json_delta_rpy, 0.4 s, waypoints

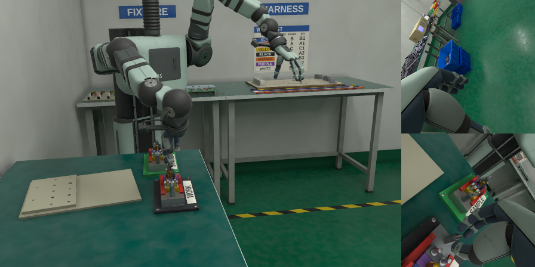R 529 -288 72, 0 -1 -100, -88 48 0, 14, tips 12 26 104, 20 53 105, 5 52 105, -9 34 55. L 482 289 236, 0 0 -100, -100 0 0, 81, tips 13 10 103, 18 -89 104, 3 -89 105, -11 -90 102. Base. Camera 1299 -836 416, -73 63 -27, 66 75 -3

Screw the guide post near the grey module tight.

{"right": {"position": {"x": 0.2, "y": 1.1, "z": -12.1}, "rotation": {"roll": 0.0, "pitch": 0.4, "yaw": 29.9}, "thumb": {"thumb_x": -0.1, "thumb_y": -0.3, "thumb_z": 0.0}, "index": {"index_x": 0.0, "index_y": -0.8, "index_z": 0.0}, "middle": {"middle_x": 0.0, "middle_y": 0.1, "middle_z": 0.0}, "ring": {"ring_x": 1.0, "ring_y": 0.2, "ring_z": 0.7}}, "left": {"position": {"x": -0.1, "y": 0.6, "z": -0.2}, "rotation": {"roll": -0.1, "pitch": 0.0, "yaw": 0.0}}, "base": {"forward": 0.0, "left": -0.1, "turn_left": 0.0}}
